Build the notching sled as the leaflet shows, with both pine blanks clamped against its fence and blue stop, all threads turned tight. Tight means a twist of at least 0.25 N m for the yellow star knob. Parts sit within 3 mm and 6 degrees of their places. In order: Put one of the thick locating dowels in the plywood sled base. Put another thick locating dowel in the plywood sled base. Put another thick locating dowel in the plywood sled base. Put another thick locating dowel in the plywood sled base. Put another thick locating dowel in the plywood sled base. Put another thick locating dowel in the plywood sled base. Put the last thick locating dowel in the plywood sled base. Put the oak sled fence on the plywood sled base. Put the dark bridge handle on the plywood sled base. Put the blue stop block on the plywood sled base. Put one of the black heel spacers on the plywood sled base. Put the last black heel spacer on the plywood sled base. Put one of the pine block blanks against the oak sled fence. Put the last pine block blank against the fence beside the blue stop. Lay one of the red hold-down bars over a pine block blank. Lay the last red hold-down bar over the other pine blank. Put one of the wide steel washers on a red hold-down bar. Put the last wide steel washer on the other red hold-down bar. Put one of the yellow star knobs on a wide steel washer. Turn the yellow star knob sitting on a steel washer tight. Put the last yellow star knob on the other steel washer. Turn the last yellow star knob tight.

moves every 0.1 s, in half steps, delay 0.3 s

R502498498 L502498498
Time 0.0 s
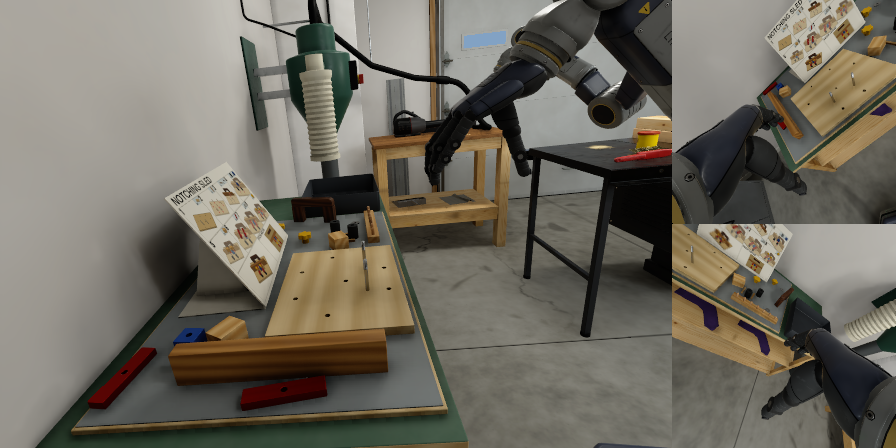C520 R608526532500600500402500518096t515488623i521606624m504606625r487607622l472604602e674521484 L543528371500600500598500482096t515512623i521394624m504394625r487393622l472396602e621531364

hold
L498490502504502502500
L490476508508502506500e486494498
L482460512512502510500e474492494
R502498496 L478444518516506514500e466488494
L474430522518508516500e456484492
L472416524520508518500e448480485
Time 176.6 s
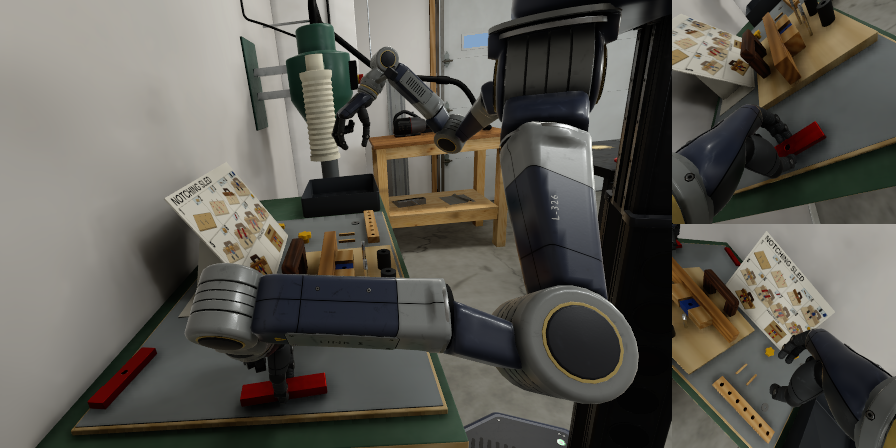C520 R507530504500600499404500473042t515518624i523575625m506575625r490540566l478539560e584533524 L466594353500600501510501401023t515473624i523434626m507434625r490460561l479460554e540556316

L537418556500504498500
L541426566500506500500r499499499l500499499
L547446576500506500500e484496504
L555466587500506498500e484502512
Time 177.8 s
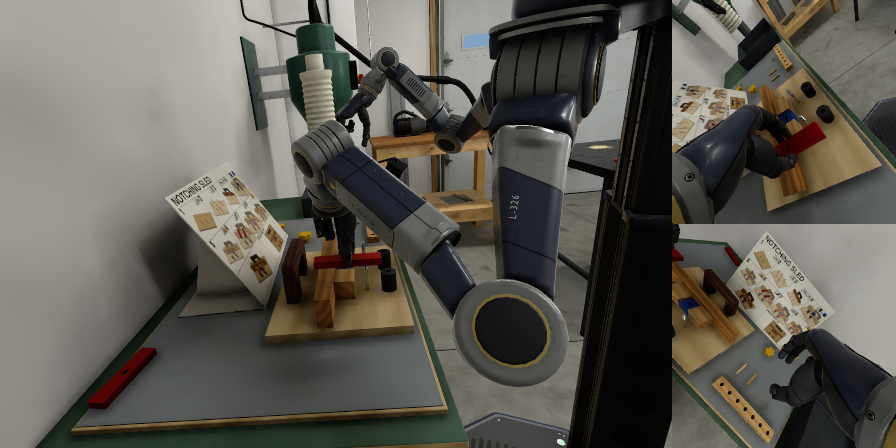C520 R507530504500600499404500473042t515518624i523575625m506575625r490540566l478539560e584533524 L496567401500600500499500400023t515473624i523434626m507434625r490458556l478458551e531557322

L516514520
L506510506
hold
hold
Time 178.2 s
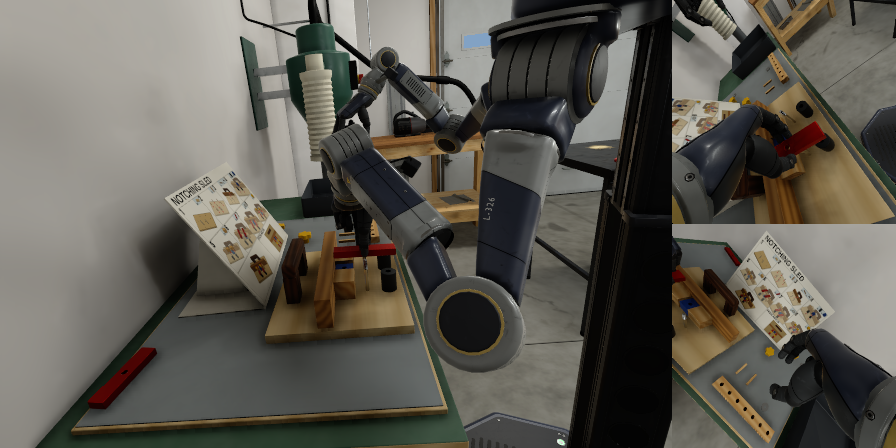C520 R507530504500600499404500473042t515518624i523575625m506575625r490540566l478539560e584533524 L503570414500600500497500400023t515473624i523434626m507434625r490458556l478458551e527559328

L502500498
hold
hold
hold
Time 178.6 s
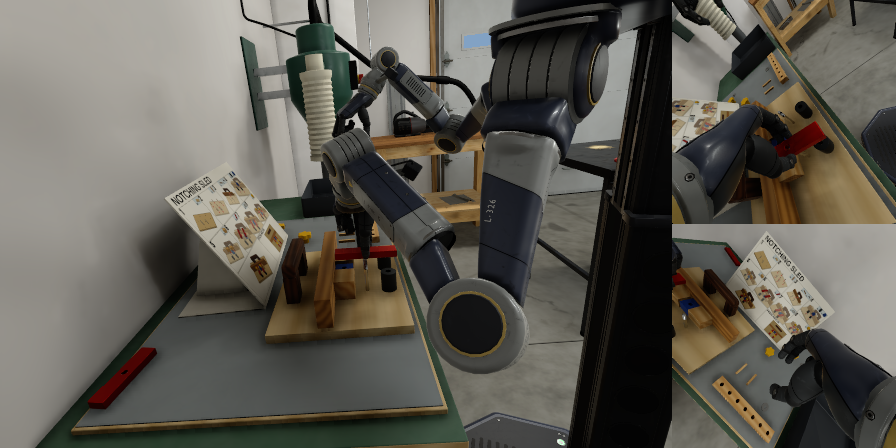C520 R507530504500600499404500473042t515518624i523575625m506575625r490540566l478539560e584533524 L503571415500600500497500400023t515473624i523434626m507434625r490458556l478458551e528560329

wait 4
L500502500
L500506500500498498500
L502508498
L502508498
L502506498
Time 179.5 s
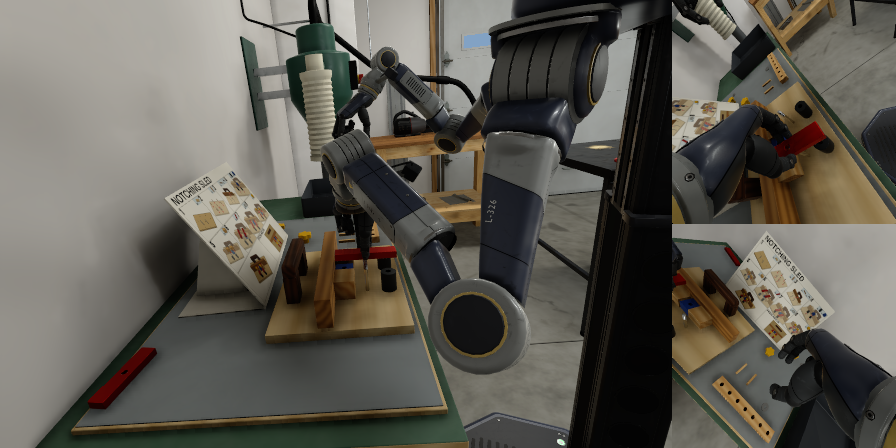C520 R507530504500600499404500473042t515518624i523575625m506575625r490540566l478539560e584533524 L503572415500600500497500400023t515473624i523434626m507434625r490458556l478458551e528560329

L502504498
L500508498
L500512498
L502512498
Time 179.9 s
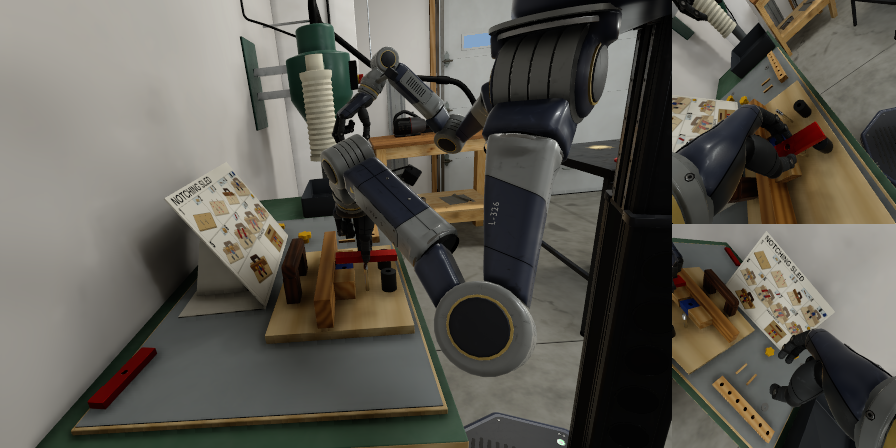C520 R507530504500600499404500473042t515518624i523575625m506575625r490540566l478539560e584533524 L503574415501600501498501400023t515473624i523434626m507434625r490458556l478458551e530561329

L502508498
L502508498
L504510498
L504510500
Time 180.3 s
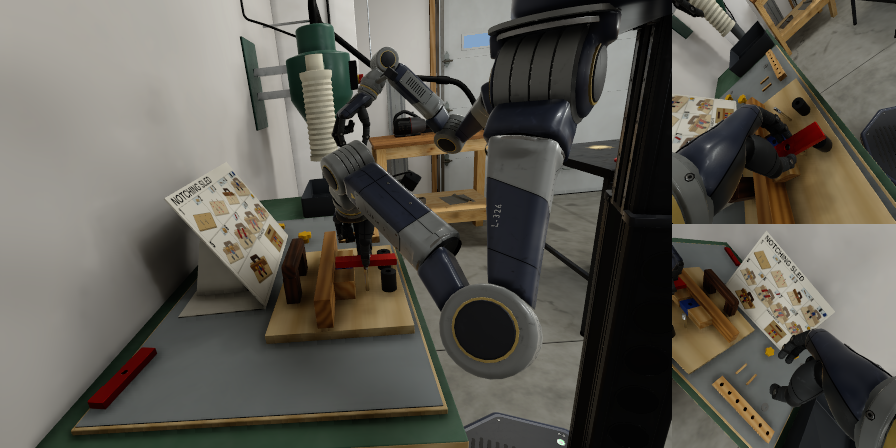C520 R507530504500600499404500473042t515518624i523575625m506575625r490540566l478539560e584533524 L503576415501600500498500400023t515473624i523434626m507434625r490458556l478458551e532562329

L502510500
L502510498
L502510498
L502508498
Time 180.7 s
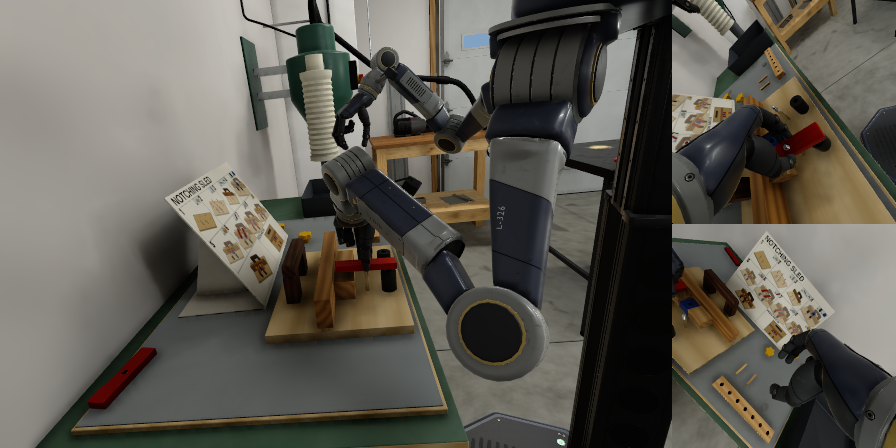C520 R507530504500600499404500473042t515518624i523575625m506575625r490540566l478539560e584533524 L503579415501600500498500400023t515473624i523434626m507434625r490458556l478458551e534563330

L502504498
hold
hold
hold
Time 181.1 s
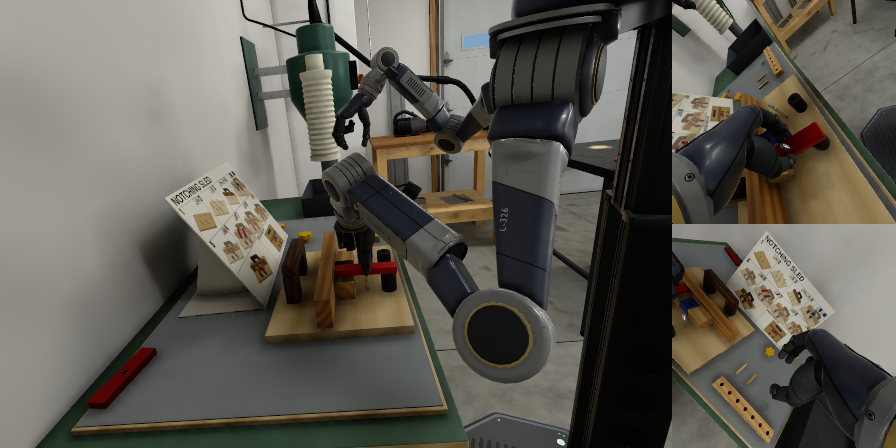C520 R507530504500600499404500473042t515518624i523575625m506575625r490540566l478539560e584533524 L503581415501600500498501400023t515473624i523434626m507434625r490458556l478458551e535563330

hold
L502500498
L502500496
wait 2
L502500496t500494499i500504499m499504499
Lt500499500i500501500m500501500
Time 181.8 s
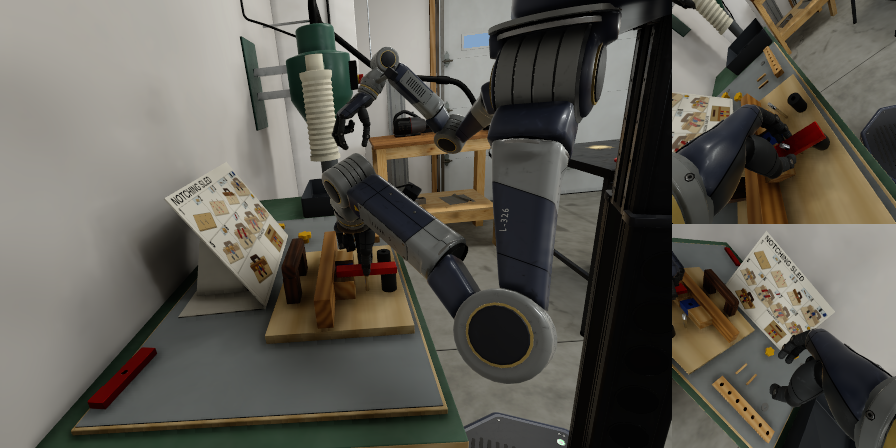C520 R507530504500600499404500473042t515518624i523575625m506575625r490540566l478539560e584533524 L503581415501600501498501400023t515473624i523434626m507434625r490458556l478458551e536563330

Lt500501500i500499500m500499500
Lt500503500i500497500m500497500
L502500498t500504500i500496500m500496500
Lt500506500i500493500m500494500r500501502l500501501
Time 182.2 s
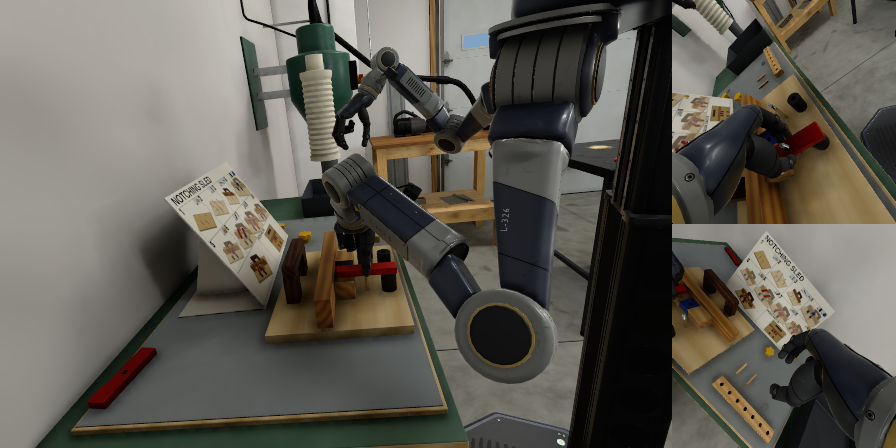C520 R507530504500600499404500473042t515518624i523575625m506575625r490540566l478539560e584533524 L503581415501600501498501400025t515473624i524433626m506433626r490458556l478458551e536563330

Li500495500m500496500r500500504l500502504
Lr500501503l500501503
Li500500499r500501506l501501505
hold
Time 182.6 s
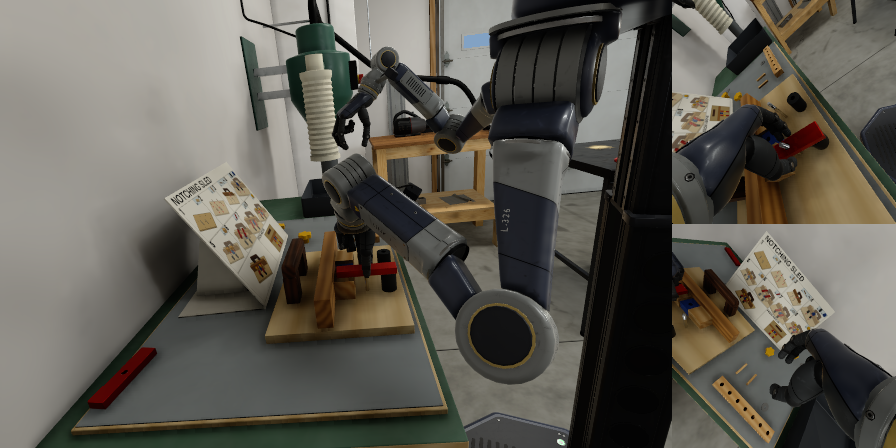C520 R507530504500600499404500473042t515518624i523575625m506575625r490540566l478539560e584533524 L503581414501600500498500400036t515478624i524427626m506428626r490459557l478459551e536563330

L502496498r500500504l500500503
L502490498r500500502l500500502
L500478498500498500500r500500502l500500502
L496462496498496500500
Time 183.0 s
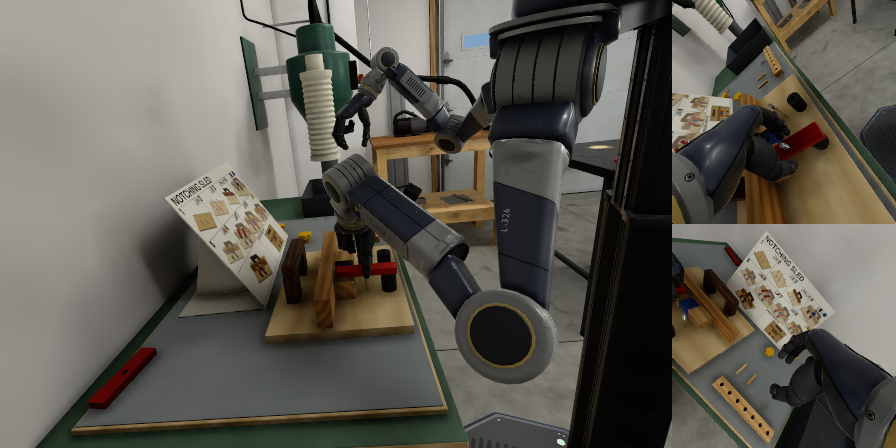C520 R507530504500600499404500473042t515518624i523575625m506575625r490540566l478539560e584533524 L503581414501600500498500400038t514480624i524427625m506427626r490460563l479460557e536563330

L484450492500492500500i500499500m500499499
L464448484500486500500
L440458473500476500500m500499500
L414472461500468502500e472474484
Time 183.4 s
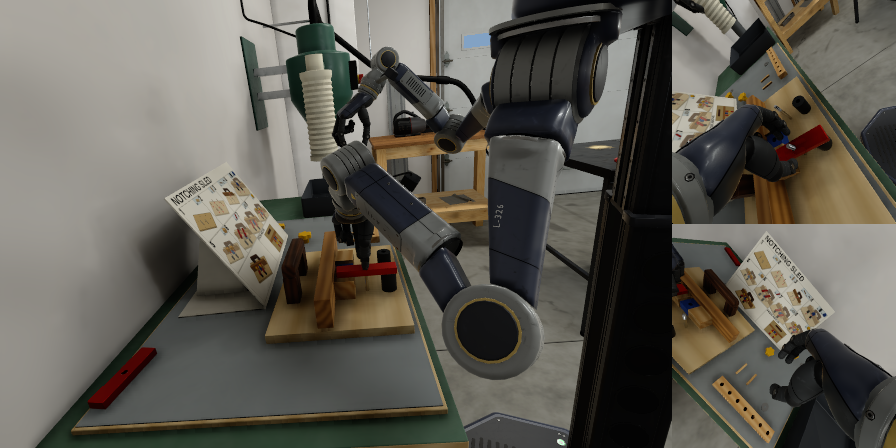C520 R507530504500600499404500473042t515518624i523575625m506575625r490540566l478539560e584533524 L501573414501600500501500400039t515480624i524426625m506426625r490460566l478460559e530561329

L398484455500464502500e478476482
L388492451500462500500e480478488
L384496449500460500500e478480492
L384498449500460502500e476478494
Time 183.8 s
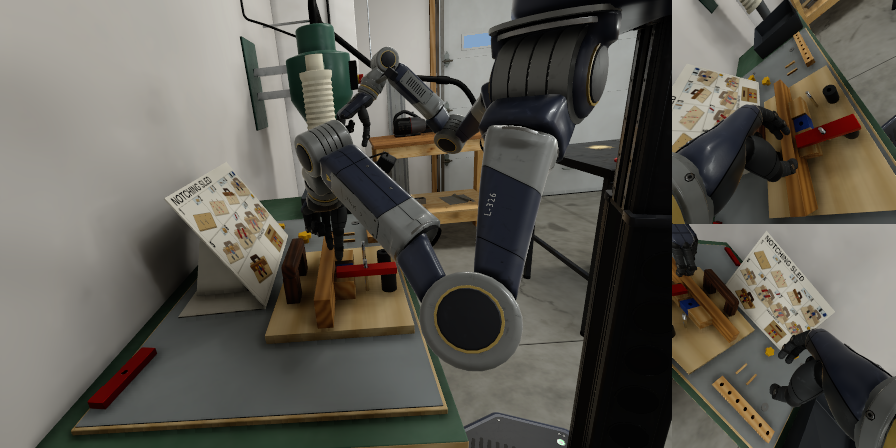C520 R507530504500600499404500473042t515518624i523575625m506575625r490540566l478539560e584533524 L486567407500600500520500402039t515480624i524426625m506425625r490460566l478460559e525557327

L384500451500460502500e472476498
L384500451498460502500e468474502
L384498449498460502500e464472504
L384498449500460504500e462470508
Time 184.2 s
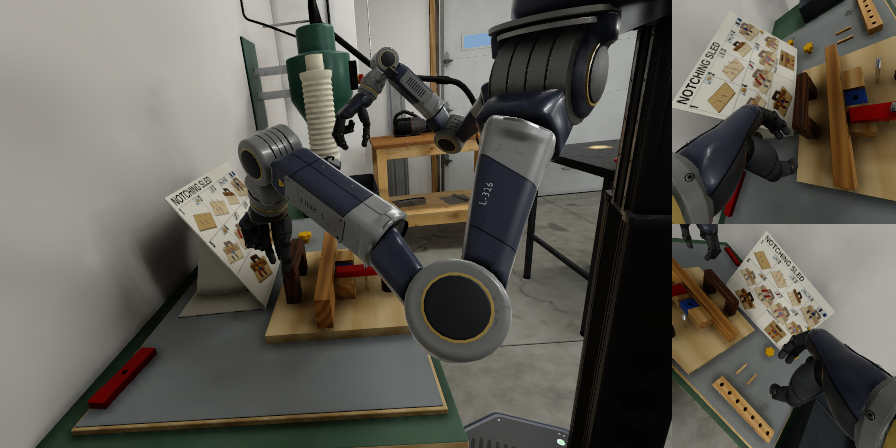C520 R507530504500600499404500473042t515518624i523575625m506575625r490540566l478539560e584533524 L460566396501600500549500413039t515480624i524426625m506425625r490460566l478460559e520552325

L386500451500460504500e460466512
L386502451498460502500
L390510451498460502500
L398526455498460502500
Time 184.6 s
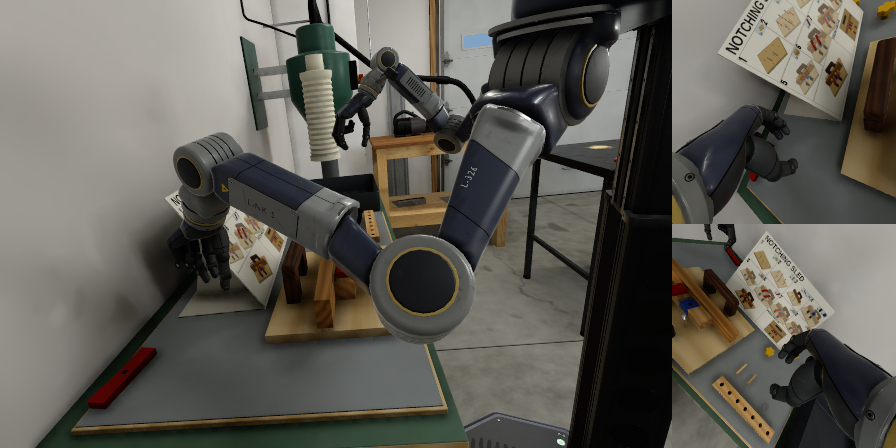C520 R507530504500600499404500473042t515518624i523575625m506575625r490540566l478539560e584533524 L434566385501600500573500432039t515480624i524426625m506425625r490460566l478460559e512545325

L408546461498462504500
L422568467500462504500
L440580473500466502500
L458576480498474502500
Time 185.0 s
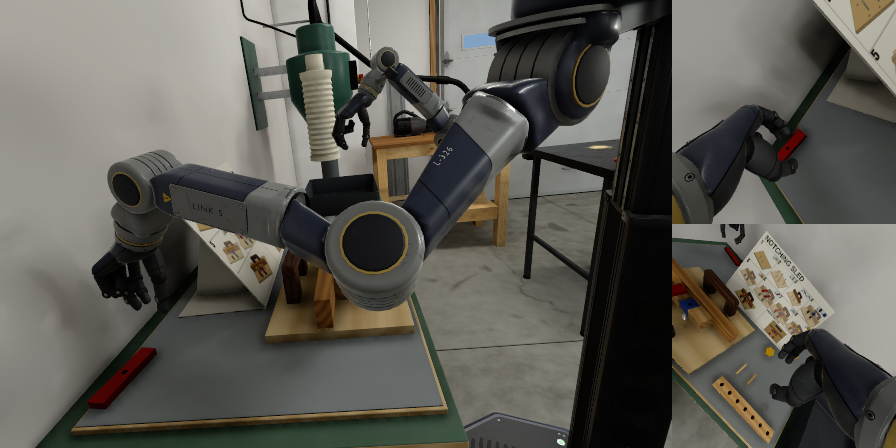C520 R507530504500600499404500473042t515518624i523575625m506575625r490540566l478539560e584533524 L410570375501600500590499457039t515480624i524426625m506425625r490460566l478460559e502538331

L474558486498484504500
L488536494498492504500
L498520498498496502500
hold
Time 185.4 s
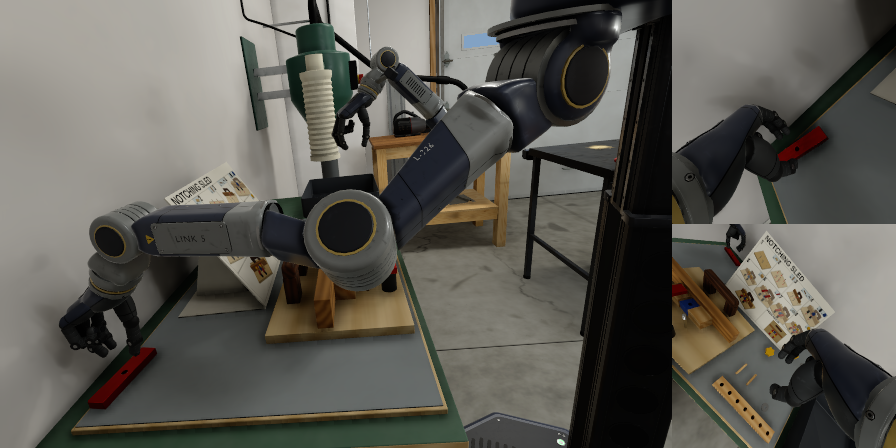C520 R507530504500600499404500473042t515518624i523575625m506575625r490540566l478539560e584533524 L397586369501600500598499478039t515480624i524426625m506425625r490460566l478460559e498536340

hold
hold
hold
hold
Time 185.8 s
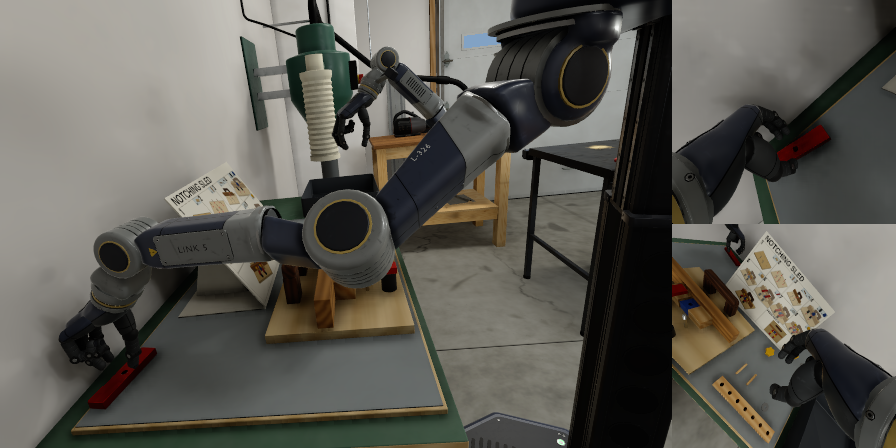C520 R507530504500600499404500473042t515518624i523575625m506575625r490540566l478539560e584533524 L396590369500600499598500481039t515480624i524426625m506425625r490460566l478460559e497537342

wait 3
L502502502
L502508504
L502516504502498500500
L502524502t500497500i500503500m500503500
L504522500t501496499i500501500m500502499
L504514500500500500500t501492499i500503500m500504499r500500498l501500498
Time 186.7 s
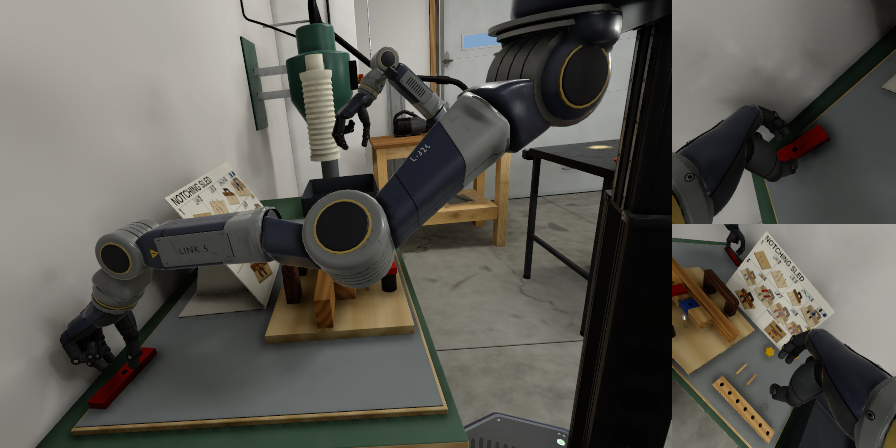C520 R507530504500600499404500473042t515518624i523575625m506575625r490540566l478539560e584533524 L396591369500600499598500481039t515480624i524426625m506425625r490460566l478460559e497537343

L502506500t500496500i500504500m500505500r500500501l501501501
L502500500r500500501
Lt500503501i500504501m500504501l500500501
Lt500503500i500504500m500505500
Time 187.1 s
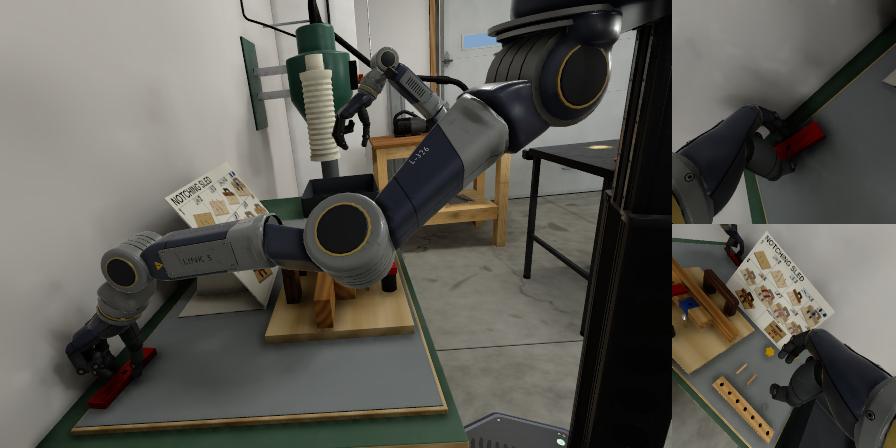C520 R507530504500600499404500473042t515518624i523575625m506575625r490540566l478539560e584533524 L396596369500600500598500482033t515476624i524427625m506428625r490460565l478460559e497538344

Li500505500m500505500
Li500506500m500500499
hold
Lt500499500i500501500m500501500
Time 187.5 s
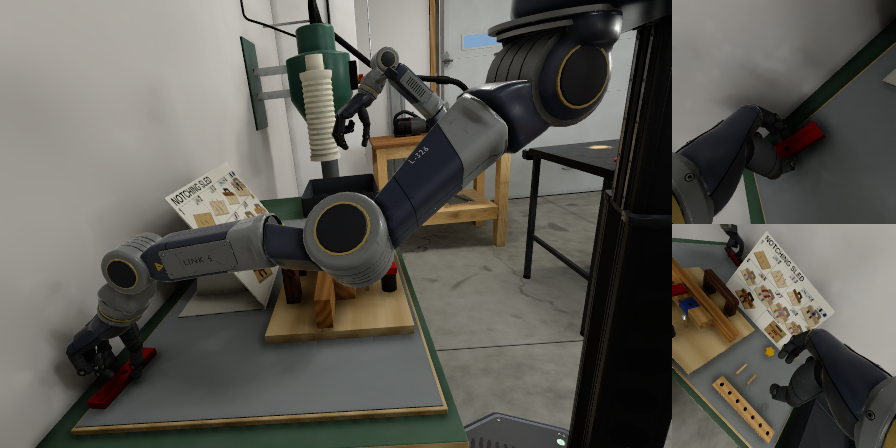C520 R507530504500600499404500473042t515518624i523575625m506575625r490540566l478539560e584533524 L396596369500600500598500482028t515476624i524433626m506433626r490460566l479461559e497538345

Lt500493499i500502499m500504500r500500499
Lt501488498i499504498m500507499r500500497l500500497
Lt501486497i499506498m500506498l501500497
L502496500r500500497
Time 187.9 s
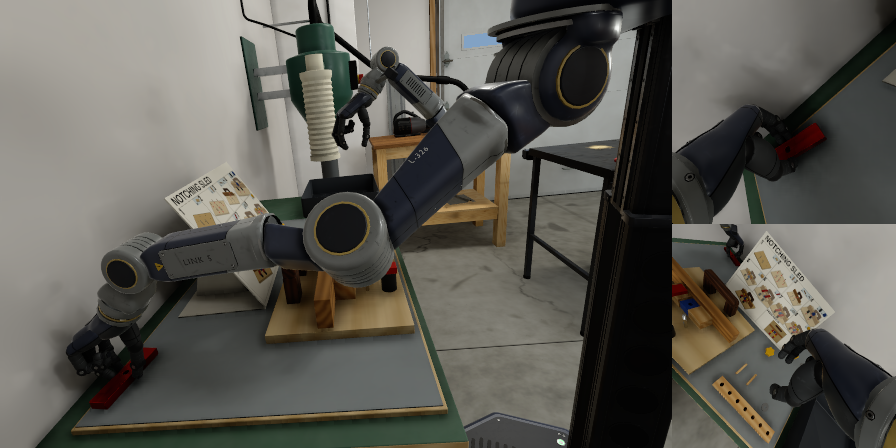C520 R507530504500600499404500473042t515518624i523575625m506575625r490540566l478539560e584533524 L396596369500600500598500482027t515478624i524437626m506434625r490460566l479461559e497538345

L504490500t501487497i499507498m499507497r500500497l501499498
L506480502500502500500l500500498e498492490
L514462504500506500500r500500497l500500498
L522440512500512500500m500506498r500500497l500500498
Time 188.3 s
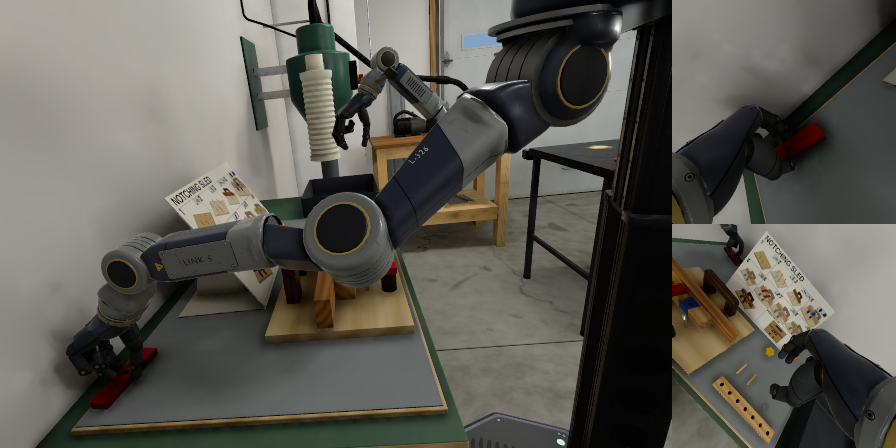C520 R507530504500600499404500473042t515518624i523575625m506575625r490540566l478539560e584533524 L396596369500600500598500482023t515475624i524437625m507437625r490460563l479461557e497538345

L536422520500518500500
L548408528500526500500r500499497l500499498
L560406537500532500500
L568412543502534498500e508490472
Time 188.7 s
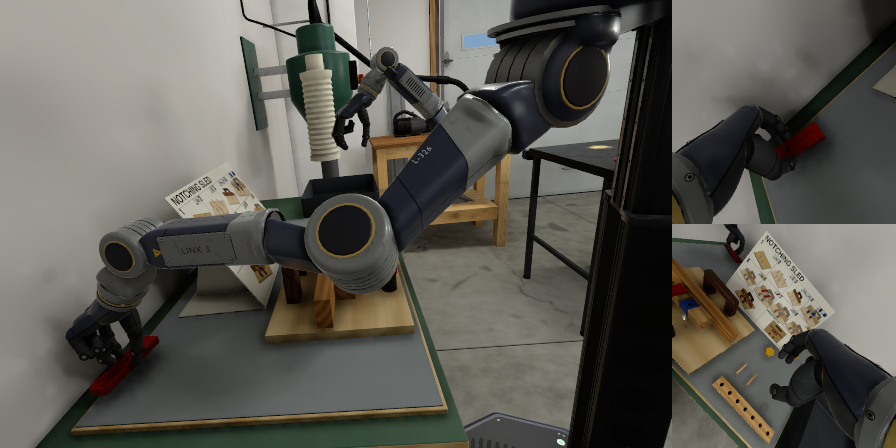C520 R507530504500600499404500473042t515518624i523575625m506575625r490540566l478539560e584533524 L399586371500600500597500475023t515475624i524437625m506437625r490460559l479460554e499538338

L578430549502536498500r499499499l500499499e510494476
L587450553500536498500e514506484
L597474561500536498500e518518490
L603490565500536498500r500499499e522526494
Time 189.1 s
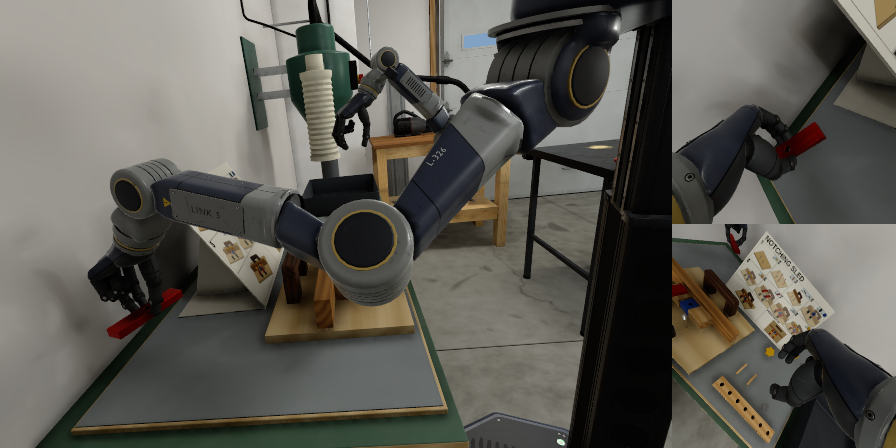C520 R507530504500600499404500473042t515518624i523575625m506575625r490540566l478539560e584533524 L410569379499600500590501456023t515475624i524437625m506437625r490459557l479459552e501537333

L607496567500536498500e522528498
L607498567500536498500e518524502
L607498569502536498500e514522506
L607500569502536498500e510520510
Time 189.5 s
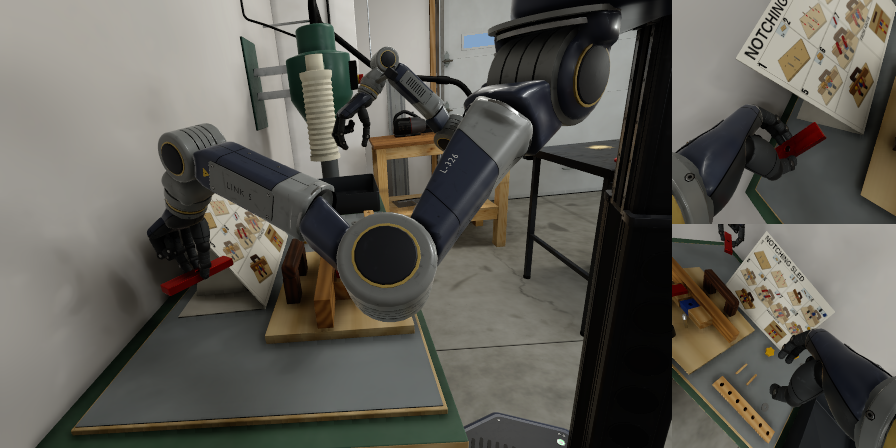C520 R507530504500600499404500473042t515518624i523575625m506575625r490540566l478539560e584533524 L431562392499600500575500433023t515475624i524437625m506437625r490458557l478458551e506541329

L609500567500536498500e506518514
L609498567500534498500e502514518
L607498567500534498500e498510522
L607498567500536500500e492508528
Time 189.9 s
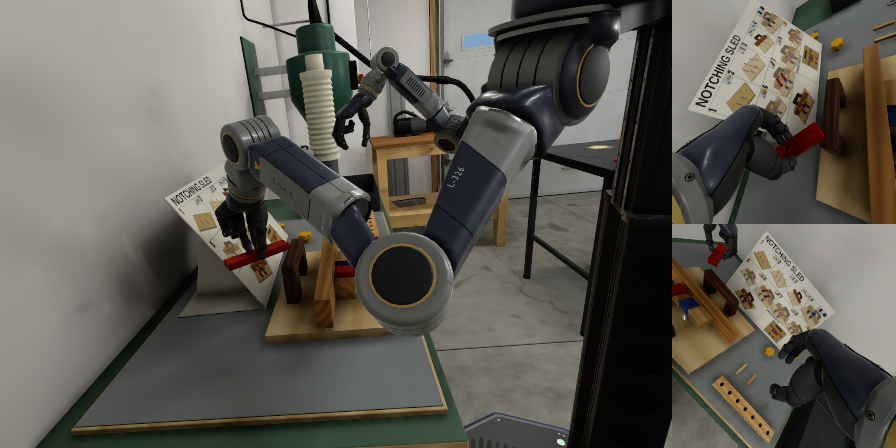C520 R507530504500600499404500473042t515518624i523575625m506575625r490540566l478539560e584533524 L454562407500600500554500416023t515475624i524437625m506437625r490458556l478458551e510547330

L607500567500536500500e488506532
L603502565500534498500e486504536
L593512559502532498500e490508536
L584522551502530500500
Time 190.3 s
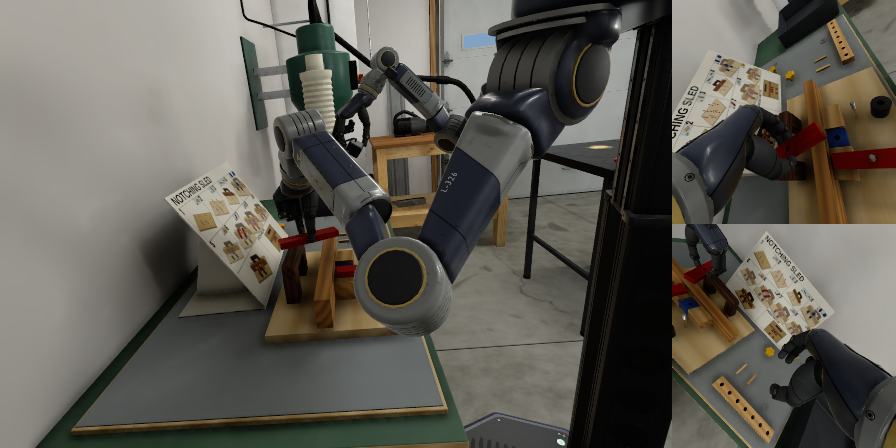C520 R507530504500600499404500473042t515518624i523575625m506575625r490540566l478539560e584533524 L478562422499600500529500404023t515475624i524437625m506437625r490458556l478458551e510549335

L564530535500524500500
L542532522500516500500
L520528510502508498500
L508518502
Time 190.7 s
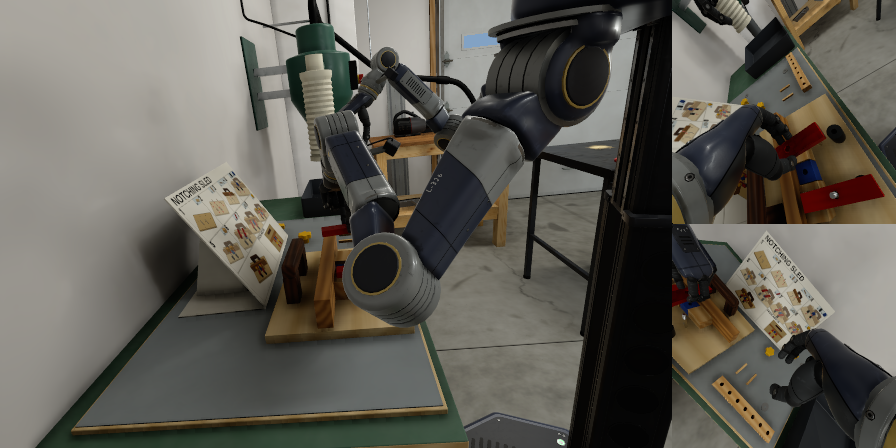C520 R507530504500600499404500473042t515518624i523575625m506575625r490540566l478539560e584533524 L499565436500600500504500400023t515475624i524437625m506437625r490458556l478458551e508551343

L502508498500500500500
hold
hold
hold
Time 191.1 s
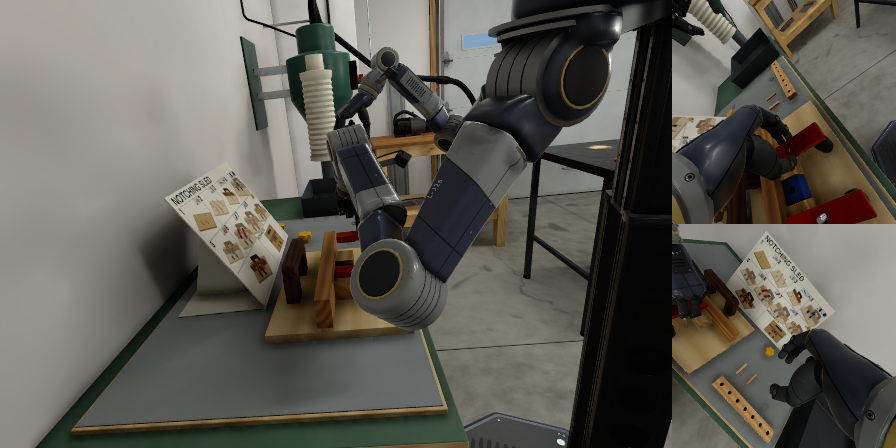C520 R507530504500600499404500473042t515518624i523575625m506575625r490540566l478539560e584533524 L505571439500600500496500400023t515475624i524437625m506437625r490458556l478458551e510554344

hold
hold
L500498498
hold
hold
Lt500487497i499506498m500507497r500499500
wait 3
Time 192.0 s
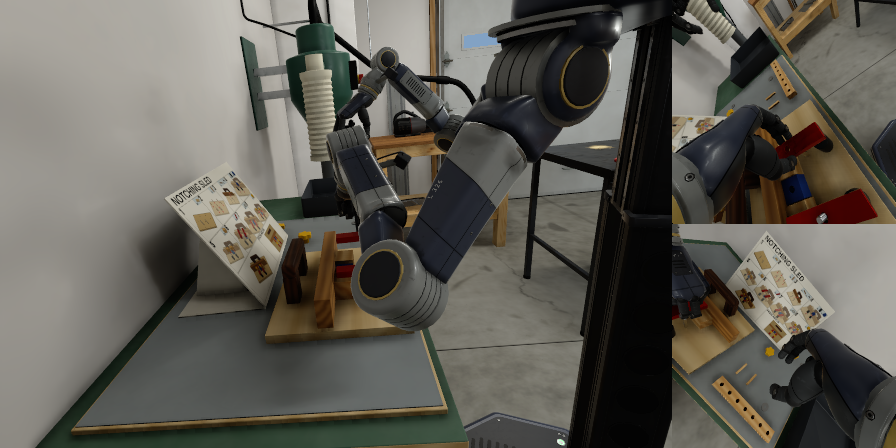C520 R507530504500600499404500473042t515518624i523575625m506575625r490540566l478539560e584533524 L504572439500600500497500400023t515475624i524437625m506437625r490458556l478458551e510554344

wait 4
L502502500500502498500
L500504504500502496500
L500506506500502496500
L502506502
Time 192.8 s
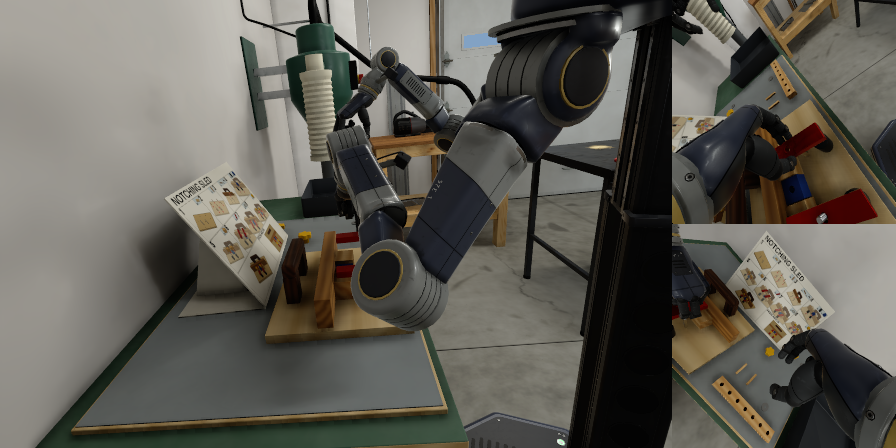C520 R507530504500600499404500473042t515518624i523575625m506575625r490540566l478539560e584533524 L504572439500600500497500400023t514476624i523437625m507437625r490457556l478458551e510554344

L502504498
L502504498t502487497i500505499m499507497
L502506498
L500510498
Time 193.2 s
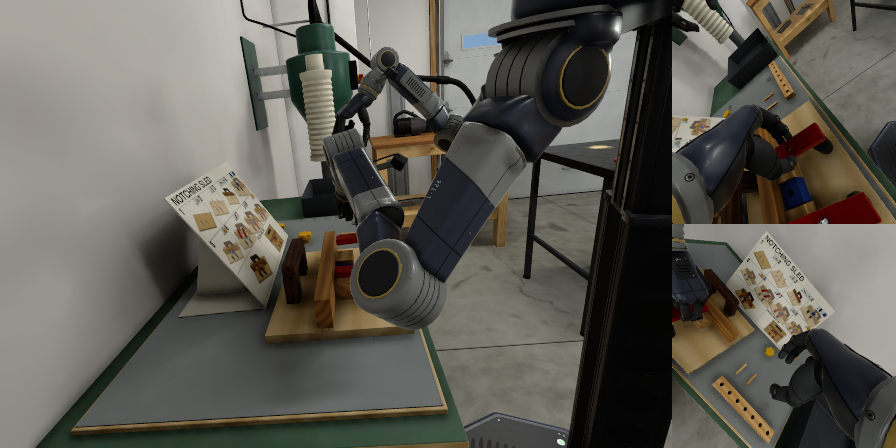C520 R507530504500600499404500473042t515518624i523575625m506575625r490540566l478539560e584533524 L504573440503600500495500400023t514476624i523437625m507437625r490457556l478458551e510554345

L500512498
L500516498
L498516498
L498514498
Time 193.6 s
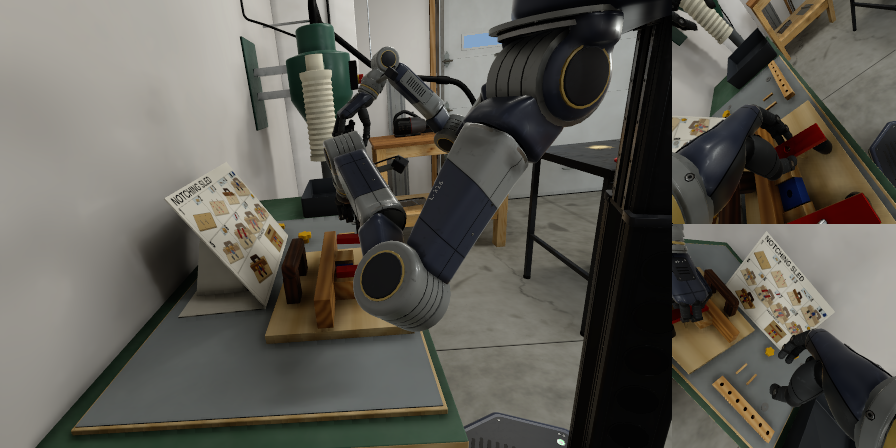C520 R507530504500600499404500473042t515518624i523575625m506575625r490540566l478539560e584533524 L505574440503600500495500400023t516476624i524437625m506438624r490457556l478458551e511555345

L502512498
L504514498
L504514498t499487497m500506498
L504512498
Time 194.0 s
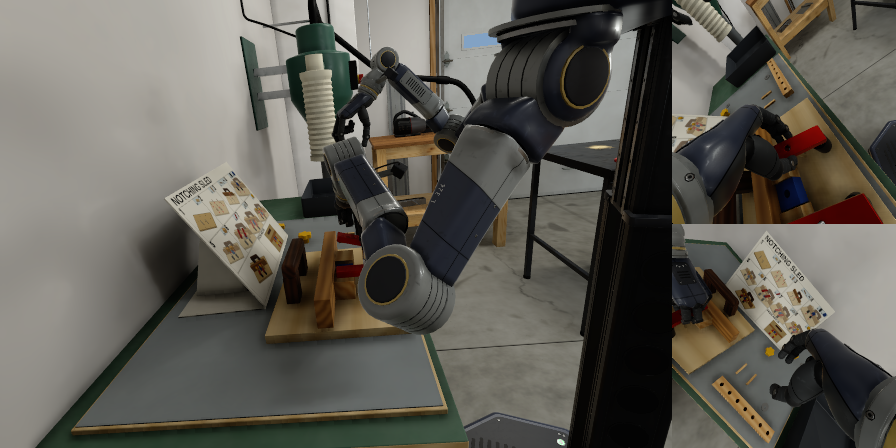C520 R507530504500600499404500473042t515518624i523575625m506575625r490540566l478539560e584533524 L504577440503600500495500400023t516476624i524437625m506438625r490457556l478458551e512556345

L504510498
L504506498
L502498498
Lt503487497m499508497
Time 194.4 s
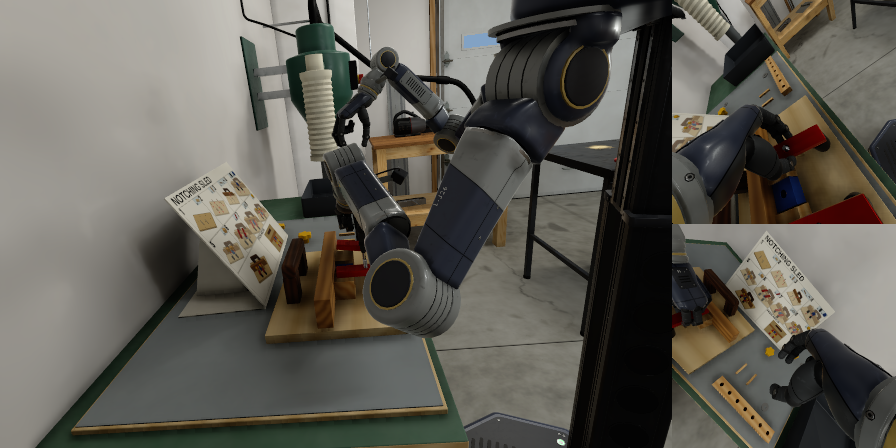C520 R507530504500600499404500473042t515518624i523575625m506575625r490540566l478539560e584533524 L504580440503600500495500400023t514475624i524437625m506437625r490457556l478458551e514557344

hold
hold
hold
hold
